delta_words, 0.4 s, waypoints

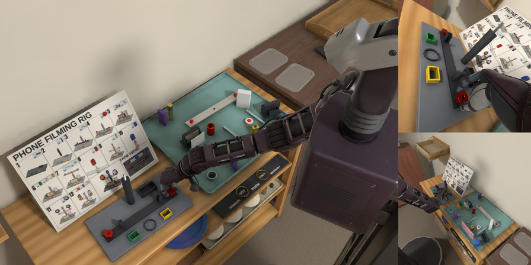R -105 1148 724, 0 100 -1, -100 0 10, 5, tips 1 26 105, 25 50 106, 6 37 59, -8 34 53, -18 34 47. Base. Camera 1184, -1 76 65, 100 1 0

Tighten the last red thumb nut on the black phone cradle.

R up 1 tipaway 1 close 4t514511496i492492495m500500499r500500500l500500500
